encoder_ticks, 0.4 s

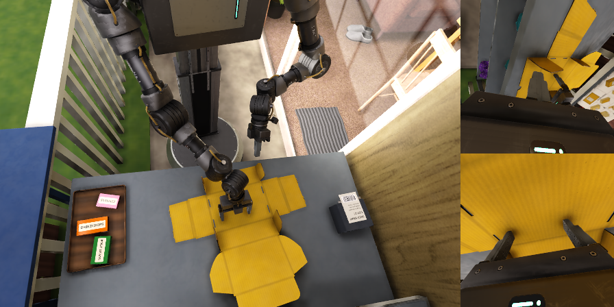R joints 32 -9 -39 47 0 -62 41, 605 -17 17, 35 -1 -94, 2 100 0, 100. L joints 12 32 -78 113 43 -61 -48, 397 135 81, 64 -15 -76, 77 10 63, 0. Torso joints 920. Base. Camera 742 -162 1023, -36 18 -91, 28 96 8
2414,1942,1604,2579,2049,1344,2513,100,2188,2410,1157,3339,2541,1350,1507,0,920,0,0,2048

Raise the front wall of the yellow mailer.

2422,1933,1609,2534,2045,1373,2513,100,2170,2378,1154,3251,2564,1417,1489,0,919,0,0,2048
